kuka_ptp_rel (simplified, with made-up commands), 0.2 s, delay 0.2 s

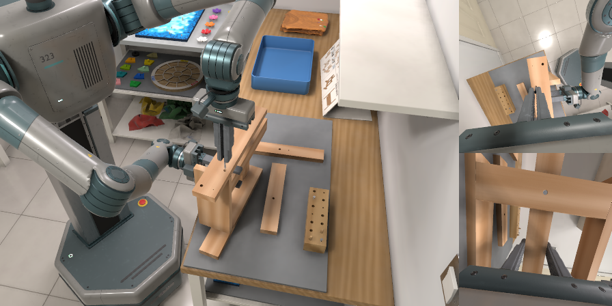R joints 69 -9 -128 101 -24 -104 -153, 556 196 949, 95 32 0, 0 0 100, 50. L joints 115 25 -108 98 -68 81 -3, 603 97 1146, 0 0 -100, -94 -33 0, 6. Torso joints 770. Base. Camera 1070 -376 1818, -49 51 -71, 73 68 -1

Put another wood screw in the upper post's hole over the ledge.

R: GRIP(39.5)
L: PTP_REL {A1 -0.70, A2 -0.01, A3 -0.31, A4 0.39, A5 -0.75, A6 -0.69, A7 0.39}
L: GRIP(0.0)
